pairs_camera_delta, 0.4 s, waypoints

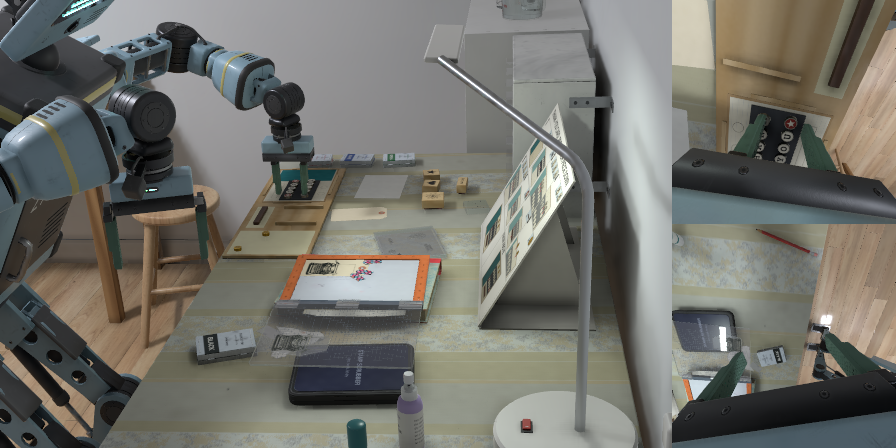R -249 43 1346, 5 92 38, -98 11 -14, 110. L -102 -81 2164, 6 91 40, -98 -1 17, 50. Base. Camera 808, -7 -92 -40

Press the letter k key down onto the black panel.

R: position x=+0 y=-1 z=+0 rotation rx=+0.3 ry=+0.1 rz=-0.1 grip=+1 | L: position x=+0 y=+6 z=+2 rotation rx=+0.1 ry=+0.0 rz=-0.3 | base forward=+0 left=+0 turn_left=+0.0
